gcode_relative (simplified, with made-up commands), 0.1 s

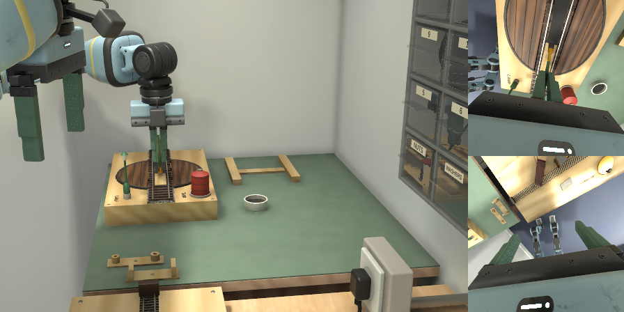R 421 -95 1120, 0 0 -100, 0 -100 0, 110. L 396 461 912, 0 0 -100, 96 27 0, 6. Base. Camera 721 -743 1316, -13 94 -31, 99 13 0

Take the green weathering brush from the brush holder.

T2 G91 G1 X3.1 Y-11.1 Z-0.4 A0.0 B0.0 C0.0 S0.0
